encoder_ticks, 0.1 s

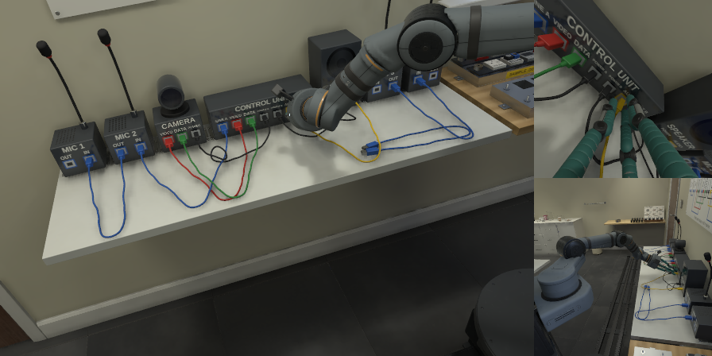R joints -47 42 89 51 98 -55 59, 794 -58 817, 55 -69 -47, 29 -37 88, 22. Torso joints 764. Base. Camera 397 857 1389, 38 -68 -63, -91 -41 -11
1519,2531,3060,2629,3167,1420,2714,22,764,0,0,2048

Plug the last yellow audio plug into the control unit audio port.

1487,2563,3030,2665,3160,1419,2724,22,764,0,0,2048
